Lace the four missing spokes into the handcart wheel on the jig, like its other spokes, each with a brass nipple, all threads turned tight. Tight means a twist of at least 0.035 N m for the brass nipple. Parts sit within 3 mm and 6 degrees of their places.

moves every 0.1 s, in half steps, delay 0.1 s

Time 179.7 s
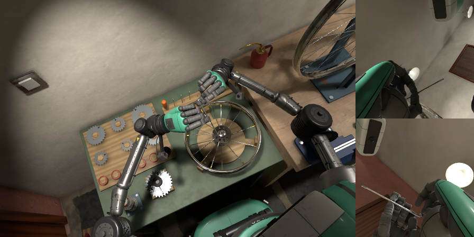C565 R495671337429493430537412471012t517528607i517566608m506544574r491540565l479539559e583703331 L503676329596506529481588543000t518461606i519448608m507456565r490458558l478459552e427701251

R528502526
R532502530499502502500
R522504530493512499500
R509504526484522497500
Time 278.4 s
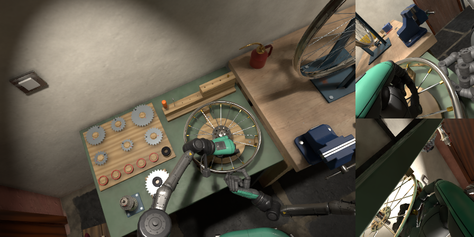C565 R525773311478474594403499477005t518531607i519558607m506544565r490543557l478541552e629734265 L523772325522598500405521479000t518462606i519449608m507455565r490457557l478458552e459697253

Rt500501500i499503501
hold
R500500497
R501500490i500501501
R504502483
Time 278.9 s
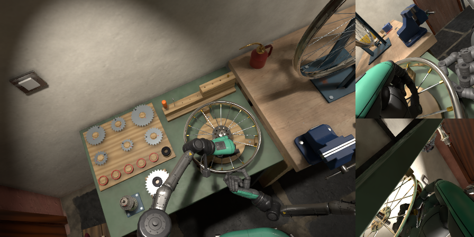C565 R525773310478474594403499477006t518531607i518561608m506544565r490543557l478541552e629734265 L522772325522598500405521479000t518462606i519449608m507455565r490457557l478458552e459697253

R512502486497500500500i500501500m500499504r500498503l501498502
R515500495496500499500m500500506r500499504l501498503
R517500499493500499500m500500506r500500504l500499505
R516500500491500498500m500500505r500500504l500500504
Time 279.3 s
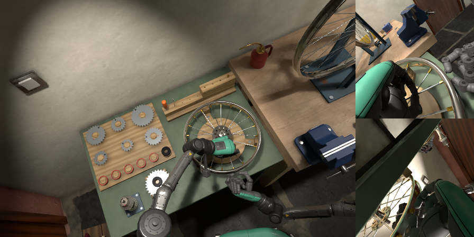C565 R527773308477477595403499476006t518531607i518562608m506544569r490541560l479539554e632734264 L522772325522598500405521479000t518462606i519449608m507455565r490457557l478458552e459697253

R509498502m500500504r500500503l500500504
R502498504
R499498504r500500502
R499498504l501500501
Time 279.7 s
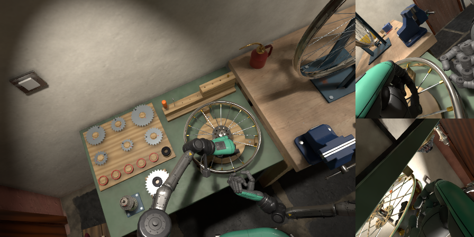C565 R529773309477480595403499477006t518531607i518562608m506544574r490541564l478539559e634733264 L522772325522598500405521479000t518462606i519449608m507455565r490457557l478458552e459697253

R499498504r500499501
Rr500499501
R500498503
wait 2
R502500494e500496503
